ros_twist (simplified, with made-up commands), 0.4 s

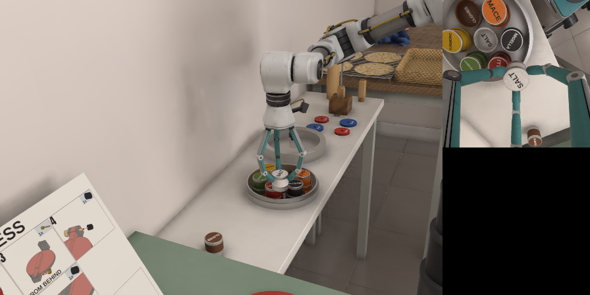R 453 43 100, 0 1 -100, -36 93 1, 39, tips 0 -25 199, 22 13 199, -23 13 199. Camera 190 1090 724, 34 -83 -44, -94 -34 -8

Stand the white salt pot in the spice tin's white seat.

twist: {linear: {x: 0.030, y: -0.152, z: -0.006}, angular: {x: 0.00, y: 0.00, z: 0.00}}
gripper: {position: 0.024}
thumb: {thumb_x: 0.000, thumb_y: 0.000, thumb_z: 0.000}
index: {index_x: 0.000, index_y: 0.000, index_z: 0.000}
middle: {middle_x: 0.000, middle_y: 0.000, middle_z: 0.000}
